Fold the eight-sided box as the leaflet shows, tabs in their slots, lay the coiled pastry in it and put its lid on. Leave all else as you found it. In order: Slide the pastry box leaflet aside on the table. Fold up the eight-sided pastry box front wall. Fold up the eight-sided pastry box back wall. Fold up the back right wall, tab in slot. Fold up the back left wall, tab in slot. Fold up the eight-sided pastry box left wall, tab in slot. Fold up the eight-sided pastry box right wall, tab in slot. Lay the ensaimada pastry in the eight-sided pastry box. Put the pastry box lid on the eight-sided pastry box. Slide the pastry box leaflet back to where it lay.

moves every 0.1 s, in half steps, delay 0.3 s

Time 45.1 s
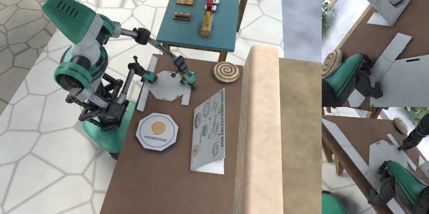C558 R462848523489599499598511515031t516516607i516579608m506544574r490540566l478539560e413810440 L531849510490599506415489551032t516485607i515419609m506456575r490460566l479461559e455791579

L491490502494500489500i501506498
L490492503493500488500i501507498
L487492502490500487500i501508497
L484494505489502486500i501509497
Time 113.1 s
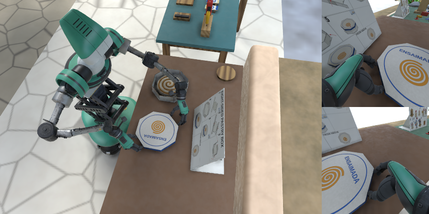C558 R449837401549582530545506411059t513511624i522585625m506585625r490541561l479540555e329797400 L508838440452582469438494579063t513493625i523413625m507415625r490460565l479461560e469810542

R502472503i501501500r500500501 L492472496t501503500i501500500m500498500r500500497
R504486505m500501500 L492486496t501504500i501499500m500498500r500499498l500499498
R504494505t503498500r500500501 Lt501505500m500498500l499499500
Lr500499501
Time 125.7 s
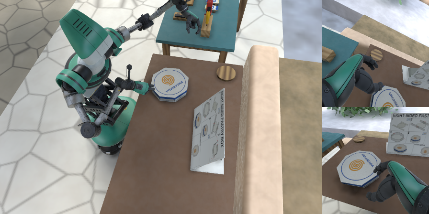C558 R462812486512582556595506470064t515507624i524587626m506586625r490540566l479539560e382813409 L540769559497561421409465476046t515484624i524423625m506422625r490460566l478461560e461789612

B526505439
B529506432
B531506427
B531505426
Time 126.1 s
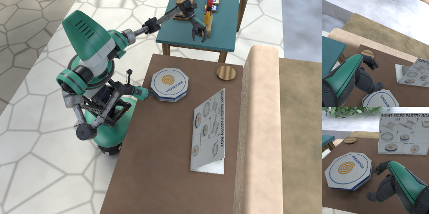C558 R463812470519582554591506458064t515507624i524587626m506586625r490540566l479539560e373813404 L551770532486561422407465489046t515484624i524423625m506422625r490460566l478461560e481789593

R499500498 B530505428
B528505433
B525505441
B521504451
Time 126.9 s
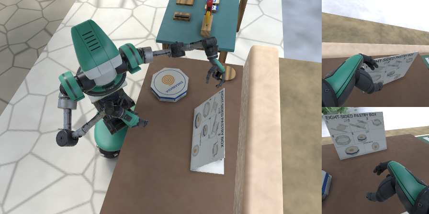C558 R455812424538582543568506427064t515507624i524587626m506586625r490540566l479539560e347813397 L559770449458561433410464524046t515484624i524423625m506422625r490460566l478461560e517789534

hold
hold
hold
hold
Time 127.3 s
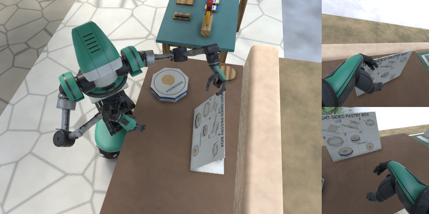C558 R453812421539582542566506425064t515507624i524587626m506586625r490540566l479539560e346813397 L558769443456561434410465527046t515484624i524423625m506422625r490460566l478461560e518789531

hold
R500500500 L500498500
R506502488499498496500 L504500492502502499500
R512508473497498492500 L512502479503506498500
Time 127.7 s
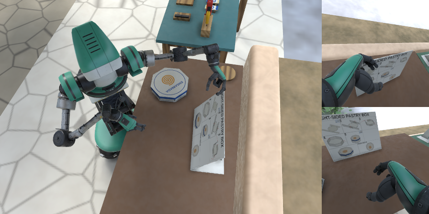C558 R453812421539582542566506425064t515507624i524587626m506586625r490540566l479539560e346813397 L558770443456561434410465527046t515484624i524423625m506422625r490460566l478461560e518789531

R523518450496498491500 L523502460504508495500
R531526432497498490500 L528504441502508493500
R535530421498500494500 L533512428502504496500
R537530420497504500500 L537522420
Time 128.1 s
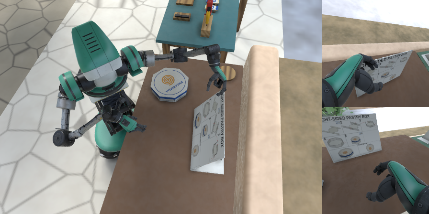C558 R455813417542581541567503426064t515507624i524587626m506586625r490540566l479539560e344815398 L560770440455563436411465529046t515484624i524423625m506422625r490460566l478461560e519789524

R536524428501504504500 L538530421498494501500
R534518442504504509500 L536536428495490504500
R526510461504502509500 L529532448495490504500
R514504479502502506500 L519522468
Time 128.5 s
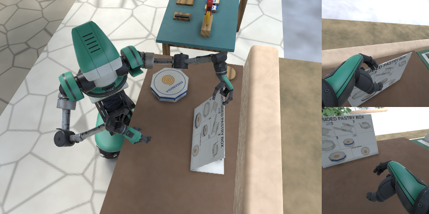C558 R463820401544581540567500426064t515507624i524587626m506586625r490540566l479539560e348816398 L568773424454564439411467531046t515484624i524423625m506422625r490460566l478461560e518786507

R507500492 L509510486498496501500
R502498499
hold
hold
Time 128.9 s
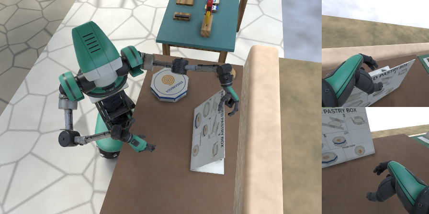C558 R468822393540582542566506425064t515507624i524587626m506586625r490540566l479539560e353815398 L573779414456562435411465528046t515484624i524423625m506422625r490460566l478461560e516785500

hold
hold
L496504495t500495500i500505500m500505500
L493508490
L488516481499500498500t500495500i500505500
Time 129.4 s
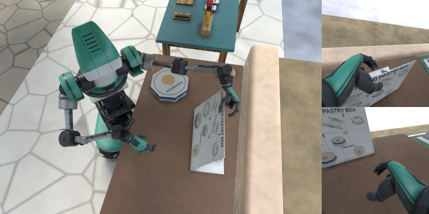C558 R468822393540582542566506425064t515507624i524587626m506586625r490540566l479539560e353815398 L573779414456562435410465527046t515484624i524423625m506422625r490460566l478461560e516785500

L485522476t500496500i500505500m500505500
L484524475t500496500i500505500
L485520476t500496500i500505500m500505500
L487518482t500496500i500505500m500505500
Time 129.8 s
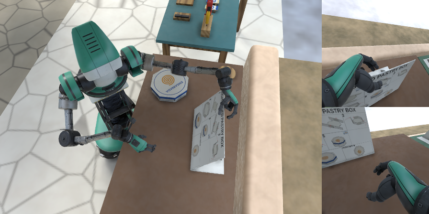C558 R468822393540582542566506425064t515507624i524587626m506586625r490540566l479539560e353815398 L571783410457562434410465527035t515479624i524429625m506428625r490460566l479461559e516788500

L490512487t500496500i500505500
L494506492t500496500i500505500m500505500
Lt500496500i499505500m500505500
Lt500495500i499505500m500505500
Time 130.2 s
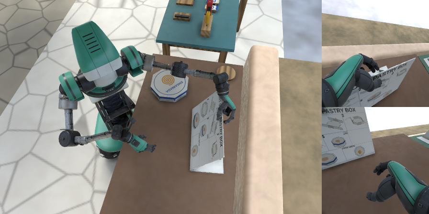C558 R468822393540582542566506425064t515507624i524587626m506586625r490540566l479539560e353815398 L568787406457562434410465527025t515474624i524435625m506434625r490460566l478461559e516791500

Li500505500m500505500
Lt500496500i500505500m500505500
Lt500495500i500505500m500505500
L496500505t500495500i500505500m500505500
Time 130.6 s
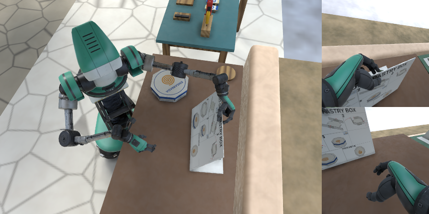C558 R468822393540582542566506425064t515507624i524587626m506586625r490540566l479539560e353815398 L568787406456562435410465527013t515469624i523441625m506440625r490460566l479461559e516791499

L495500514t500500499i500505500m500505500
L494500532500500500500t500501500i500504500m500505500
L494500549500502500500t500494498i499502499m500501499e510512553
L493500560498504501500t501481494i498507496m499505496r500500498l500500498
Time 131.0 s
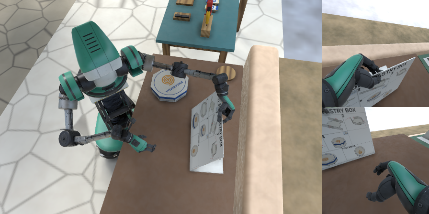C558 R468822393540582542566506425064t515507624i524587626m506586625r490540566l479539560e353815398 L567787407456562435410465527005t515466625i524447626m506446625r490459566l479461559e516791501

L491498564498506501500t503473489i497511494m499508494r500500497l501500497
L489498566500506500500t502475490i497513494m499508495
L489498566500506500500t502475489i496517492m499508496r500500497l501499497
L489498566500506500500t501472487i495519491m499509495r500500497
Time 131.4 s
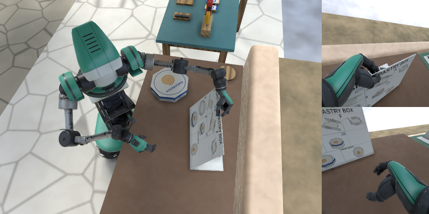C558 R468822393540582542566506425064t515507624i524587626m506586625r490540566l479539560e353815398 L566787419455561436411465529000t516462623i524446625m506451622r490459564l479461558e518794513

L491496567500506500500t501470485l501499498
L491496564500506500500r500500497l500500498
L492498559500506500500l500500498
L494498545
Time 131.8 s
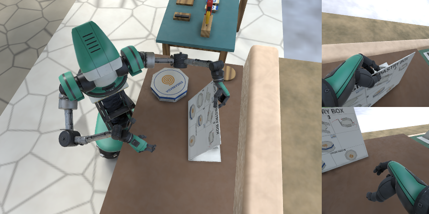C558 R468822393540582542566506425064t515507624i524587626m506586625r490540566l479539560e353815398 L564787433453562437412465532000t518462624i526447625m503453621r490460561l479460555e518795527

L494498529500504500500i493519490r500499497l500499498
hold
L498498504t499470485
hold
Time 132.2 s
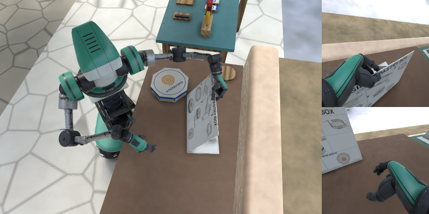C558 R468822393540582542566506425064t515507624i524587626m506586625r490540566l479539560e353815398 L562787443451562438413465534000t518462624i526447625m503453621r490459559l479460553e516793537

Lt499470485r500499499l500499499
hold
L501500504500506500500
L503500508500512500500
L507498510499518498500t498470485r499499499
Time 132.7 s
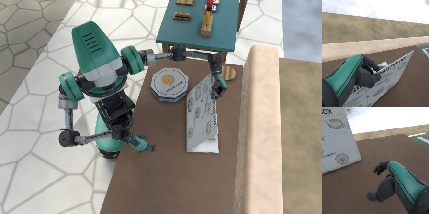C558 R468822393540582542566506425064t515507624i524587626m506586625r490540566l479539560e353815398 L562787443451562439413465535000t517462624i525447625m503453621r490458557l478458551e516793537

L508498511499522498500
L508498514500524500500
L505498514500524500500
L504498512500520500500
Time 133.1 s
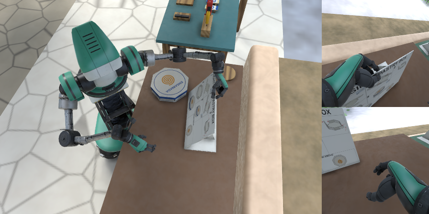C558 R468822393540582542566506425064t515507624i524587626m506586625r490540566l479539560e353815398 L563787445444562445418466545000t517462624i525447625m503453621r490457556l478458551e517794533

L503498508500514500500
L501498504500508500500t497470485i494520490m502508496
hold
hold
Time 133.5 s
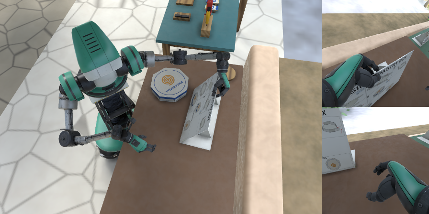C558 R468822393540582541566506425064t515507624i524587626m506586625r490540566l479539560e353815398 L564787448436561453425465556000t517462624i525447625m503453621r489457556l478458551e518794527

hold
L501498502t498484494i497511496m501504498
Lt501500500i501500500m500501500
Lt500501500i500499500m500499500
L500496503t500501500i500498500m499498500
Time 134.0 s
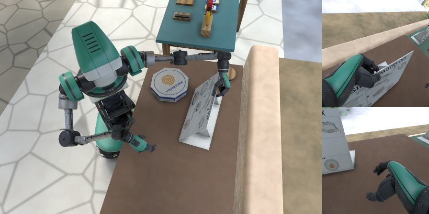C558 R468822393540582542566506425064t515507624i524587626m506586625r490540566l479539560e353815398 L564787448436561454426465557000t516462624i524447625m504452622r489457556l478458551e518793527

L502490503499498498500t499501499i500498499m499498499
L506484505499496498500t499502500i500498500m499497500
L511472512500492500500t499508500i500490499m500488501r500502504l500501503
L514462519500490500500t499513500i501483499m501482502r500501503
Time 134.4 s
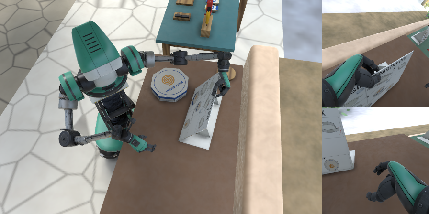C558 R468822393540582542566506425064t515507624i524587626m506586625r490540566l479539560e353815398 L564786448436561454425465557002t517464624i524444626m504450623r489457556l478458551e518793527

L514452535500490500500t499517500i501478498m501478502r500502507l501502506
L510446553t499513500i500485500m502483501r500500504l500501503
L503440568500496500500i499494501m502490501r500500504l500500503
L498442574r500500502l500500502
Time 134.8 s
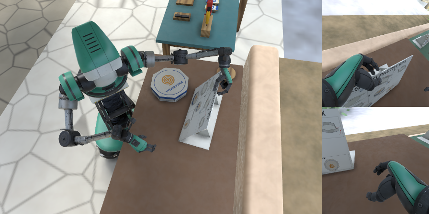C558 R468822393540582542566506425064t515507624i524587626m506586625r490540566l479539560e353815398 L567779452439561450422465552030t516476624i525428624m504433624r490458560l478459554e518790526

L497454560i499502501r500500502
L499470538i500501500m500499500
L499488516r500500502l501500501
hold
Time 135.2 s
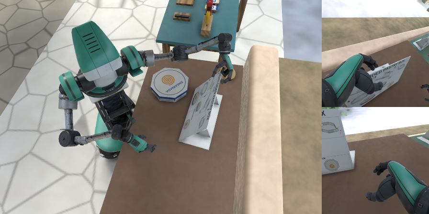C558 R468822393540582542566506425064t515507624i524587626m506586625r490540566l479539560e353815398 L568767467440561448421466550046t515484624i524422625m506423625r490459564l478460558e518784529

L498500501r500501501
Ll500501501
hold
hold
hold
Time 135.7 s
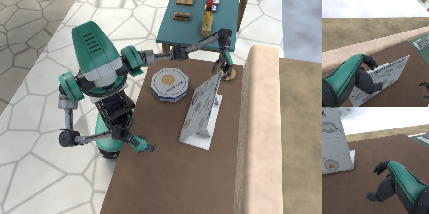C558 R468822393540582542566506425064t515507624i524587626m506586625r490540566l479539560e353815398 L568766469440562449421465550046t515484624i524422625m506422625r490459566l479460559e518784529

Ll501500500
hold
hold
hold
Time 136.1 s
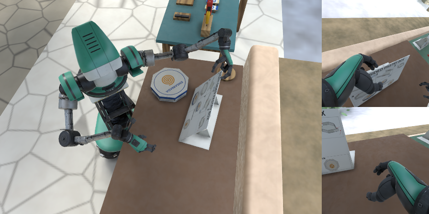C558 R468822393540582542566506425064t515507624i524587626m506586625r490540566l479539560e353815398 L568766469440562449421465551046t515484624i524422625m506422625r490460566l478461559e518784529

hold
hold
hold
hold
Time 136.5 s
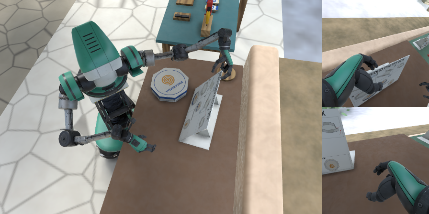C558 R468822393540582542566506425064t515507624i524587626m506586625r490540566l479539560e353815398 L568766469440562449421465551046t515484624i524422625m506422625r490460566l479461559e518784529

done
